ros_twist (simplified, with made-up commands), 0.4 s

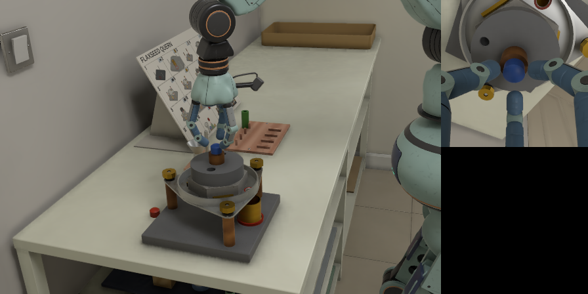R 458 321 213, 3 -3 -100, 0 100 -3, 31, tips 0 -24 147, 20 12 146, -20 12 146. Base. Camera 87 1248 647, 33 -85 -41, -94 -34 -5

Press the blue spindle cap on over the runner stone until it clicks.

twist: {linear: {x: 0.002, y: -0.001, z: -0.039}, angular: {x: 0.00, y: 0.00, z: 0.00}}
gripper: {position: 0.037}
thumb: {thumb_x: 0.000, thumb_y: 0.000, thumb_z: 0.000}
index: {index_x: 0.000, index_y: 0.000, index_z: 0.000}
middle: {middle_x: 0.001, middle_y: -0.002, middle_z: -0.001}
cmd_vel: {linear: {x: 0.000, y: 0.000}, angular: {z: 0.000}}
